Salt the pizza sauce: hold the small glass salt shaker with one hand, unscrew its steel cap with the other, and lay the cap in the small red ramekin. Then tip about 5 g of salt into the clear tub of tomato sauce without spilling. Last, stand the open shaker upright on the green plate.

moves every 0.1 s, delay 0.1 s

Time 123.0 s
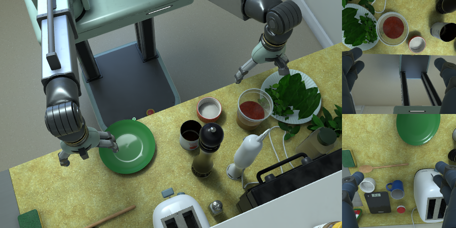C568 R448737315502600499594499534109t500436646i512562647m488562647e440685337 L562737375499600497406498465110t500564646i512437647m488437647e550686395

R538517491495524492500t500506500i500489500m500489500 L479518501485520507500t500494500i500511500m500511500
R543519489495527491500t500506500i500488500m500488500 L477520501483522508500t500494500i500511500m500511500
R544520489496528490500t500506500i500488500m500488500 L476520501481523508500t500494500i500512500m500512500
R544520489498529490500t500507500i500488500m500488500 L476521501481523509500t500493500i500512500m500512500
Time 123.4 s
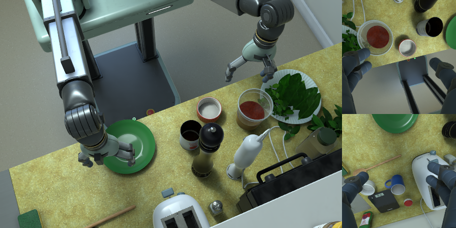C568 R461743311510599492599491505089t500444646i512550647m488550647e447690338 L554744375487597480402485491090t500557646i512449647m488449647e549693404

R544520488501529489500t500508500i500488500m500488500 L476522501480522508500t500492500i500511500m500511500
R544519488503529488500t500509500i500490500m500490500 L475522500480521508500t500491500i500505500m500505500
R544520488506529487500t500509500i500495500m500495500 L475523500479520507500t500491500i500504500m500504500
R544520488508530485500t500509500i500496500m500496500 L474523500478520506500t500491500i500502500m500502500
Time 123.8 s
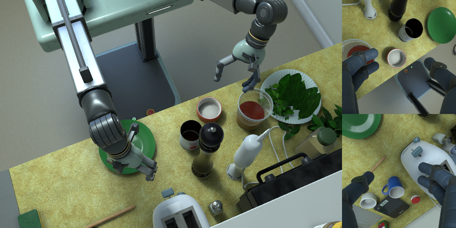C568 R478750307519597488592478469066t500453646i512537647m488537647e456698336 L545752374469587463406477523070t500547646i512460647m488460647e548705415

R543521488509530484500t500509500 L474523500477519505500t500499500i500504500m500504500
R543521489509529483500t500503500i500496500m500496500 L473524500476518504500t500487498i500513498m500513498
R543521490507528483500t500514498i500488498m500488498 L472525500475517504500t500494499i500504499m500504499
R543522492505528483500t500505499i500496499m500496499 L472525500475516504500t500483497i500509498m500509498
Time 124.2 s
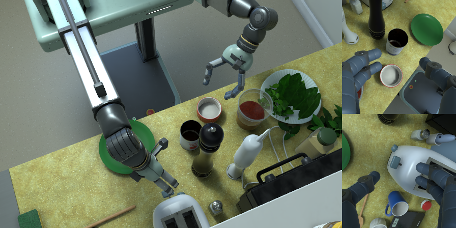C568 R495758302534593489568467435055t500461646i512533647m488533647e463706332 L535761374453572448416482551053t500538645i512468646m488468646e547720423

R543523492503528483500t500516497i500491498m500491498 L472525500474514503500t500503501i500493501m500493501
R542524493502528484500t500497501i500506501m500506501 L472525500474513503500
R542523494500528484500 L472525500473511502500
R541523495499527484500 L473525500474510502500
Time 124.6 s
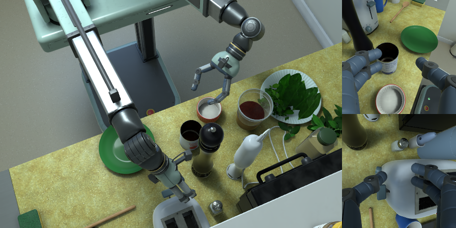C568 R513768299548585476529459413045t500468645i512530646m488530646e472720335 L523771373439548436428502570057t500538646i512463647m488463647e543742430

R538521496498525486500 L476522500476509501500
R533518496498521488500 L479519500479508501500
R525513498499516491500i500501500m500501500 L484514499484506501500
R516509499499511494500 L489510499490504501500
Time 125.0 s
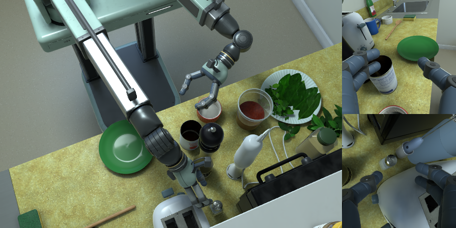C568 R526775297552576461497456410051t500465646i512533647m488533647e481731342 L515778373432528432435521574059t500538646i512462647m488462647e539756433

R508504499499506497500 L493505500495502500500
L496502500498501500500
hold
L500499500
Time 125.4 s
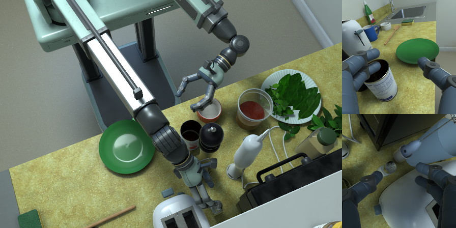C568 R528776297551575457491455411051t500465646i512534646m488534646e483732343 L513779373431525432437524574059t500538646i512462647m488462647e539759432

hold
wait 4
L499498500
hold
hold
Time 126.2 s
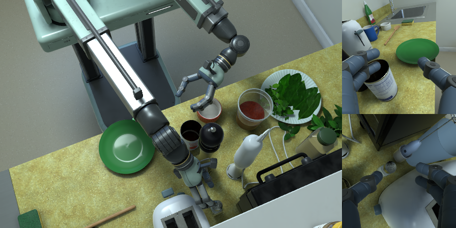C568 R528776297551575457492455411051t500465646i512534646m488534646e483732343 L513779373431525432437524574059t500538646i512462647m488462647e539759432

hold
R502504499498497502500t500495500i500505500m500505500
R506510498496494505500
R510519496493491507500
R512525495492489509500t500498500
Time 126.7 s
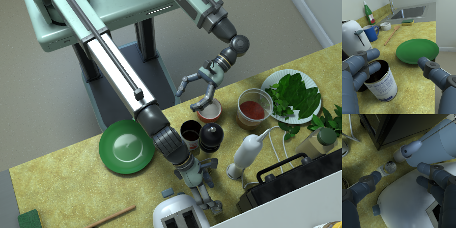C568 R529779296551575457497452412059t500461646i512537647m488537646e485735343 L513779373431525432437524574059t500538646i512462647m488462647e539759432

R511529495493490509500
R509529496494492507500i500501500m500501500
R506527497496494505500
R503522498
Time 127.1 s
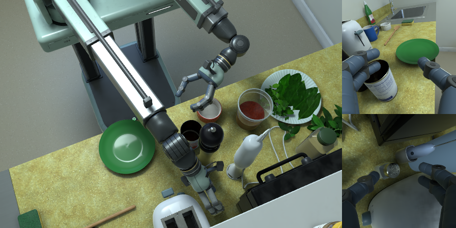C568 R533789294548576457513445417061t500460646i512539646m488539646e490744341 L513779373431525432437524574059t500538646i512462647m488462647e539759432

R502515499499498501500
R501509499499499501500
hold
hold
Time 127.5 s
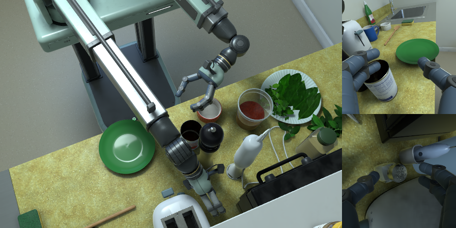C568 R534795294548577457516444419061t500460646i512539646m488539646e490747341 L513779373431525432437524574059t500538646i512462647m488462647e539759432

R499500500
hold
hold
R500501500t500501500i500499500m500499500
R500504500
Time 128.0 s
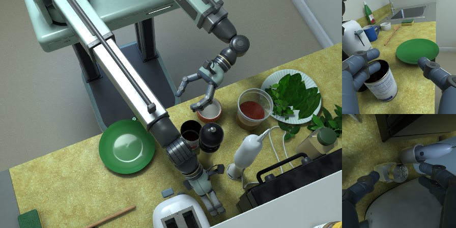C568 R534795294547577457516444419061t500460646i512539646m488539646e490748341 L513779373431525432437524574059t500538646i512462647m488462647e539759432

R500509500
R500511500
R501512499
R501511499
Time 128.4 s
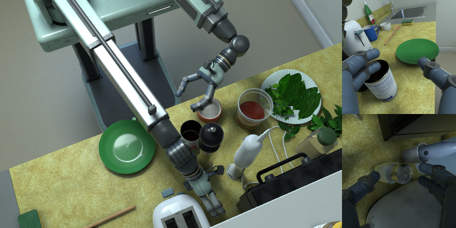C568 R534799294547577457516444419060t500461646i512538646m488538646e491750341 L513779373431525432437524574059t500538646i512462647m488462647e539759432

R500508500t500508499i500494500m500494500
R500505500t500505500i500495500m500495500
Rt500505500i500495500m500495500
Rt500505500i500495500m500495500
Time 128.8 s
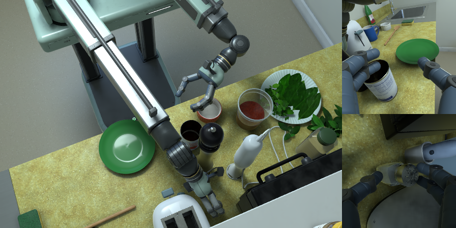C568 R534802293547577457516444419050t500466645i512534647m488534647e491753340 L513779373431525432437524574059t500538646i512462647m488462647e539759432

Rt500505500i500495500m500495500
Rt500505500i500501500m500495500
Rt500505500i500502500m500495500
Rt500505500i500502500m500495500
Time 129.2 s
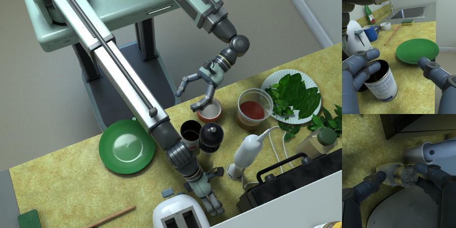C568 R534802293547577457516444419041t500472645i512533647m488528647e491753340 L513779373431525432437524574059t500538646i512462647m488462647e539759432

Rt500505500m500495500
Rt500505500m500495500
Rt500501500i500499500m500499500
Rt500510496i500491498m500491497
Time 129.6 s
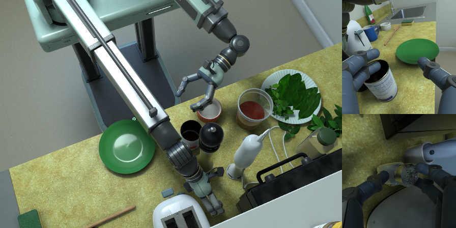C568 R534802293547577457516444419036t500476646i512533647m488526647e491753340 L513779373431525432437524574059t500538646i512462647m488462647e539759432

Rt500521491i500481496m500482494
Rt500531484i500474492m500474490
Rt500528486
Rt500526487i500476492m500475490
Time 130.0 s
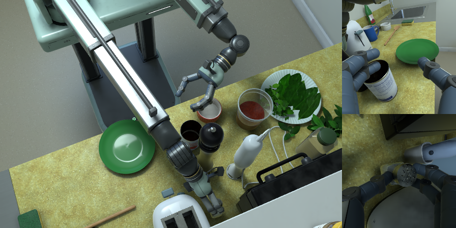C568 R534801294547577457516444419023t500484643i512527645m488521645e491753340 L513779373431525432437524574059t500538646i512462647m488462647e539759432

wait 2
R499500499
R499498500
R499493500
R499488501
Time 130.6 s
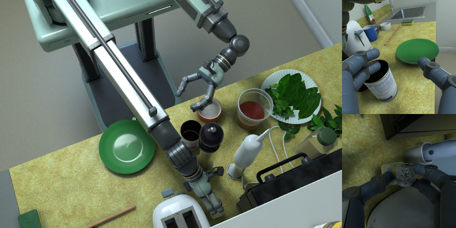C568 R534801294547577457516444419022t500483643i512526645m488519645e491752340 L513779373431525432437524574059t500538646i512462647m488462647e539759432

R498483502
R498482504
R498484503
R499488502
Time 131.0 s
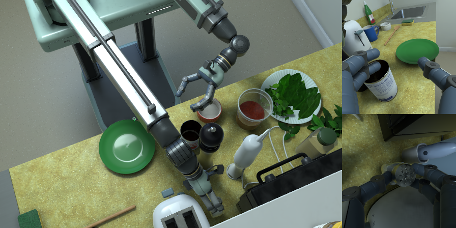C568 R534797294547577457516444419022t500483643i512526645m488519645e490749341 L513779373431525432437524574059t500538646i512462647m488462647e539759432

hold
hold
hold
R498493501501498500500
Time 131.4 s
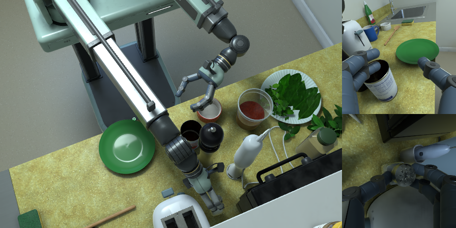C568 R534794295547577457516444419022t500483643i512526645m488519645e490746342 L513779373431525432437524574059t500538646i512462647m488462647e539759432

R497485503503497500500
R492472505508497501500
R487461508513499501500
R478453512518506500500
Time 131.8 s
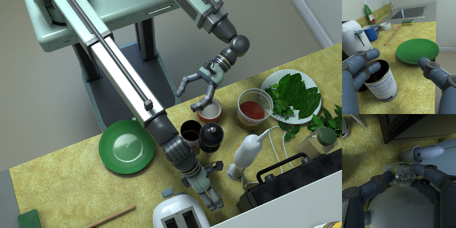C568 R531786297548580465519451415022t500483643i512526645m488519645e488738339 L513779373431525432437524574059t500538646i512462647m488462647e539759432

R468450516521516499500
R461454521523526499500
R459461526522533499500
R461472533519538500500
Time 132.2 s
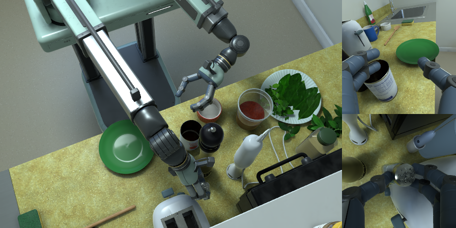C568 R519770304541588476493476403022t500483643i512526645m488519645e480720340 L513779373431525432437524574059t500538646i512462647m488462647e539759432

R465482538515541501500
R471492543511542502500
R476499545507542503500
R480504546505542504500
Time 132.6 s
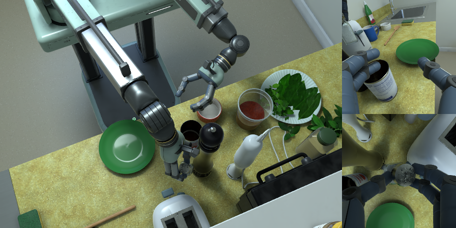C568 R507766318526592472445490417022t500483643i512526645m488519645e477715356 L513779373431525432437524574059t500538646i512462647m488462647e539759432

R482506545503541504500
R484507542502541504500
R486507539500541503500
R488507536499541503500
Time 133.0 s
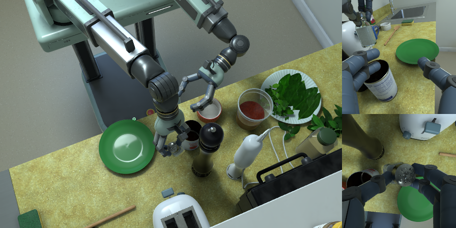C568 R501768332508594467415489449022t500483643i512526645m488519645e479716369 L513779373431525432437524574059t500538646i512462647m488462647e539759432

R490507533498541502500
R492506530497541502500
R493505526495541502500
R494504523494540502500
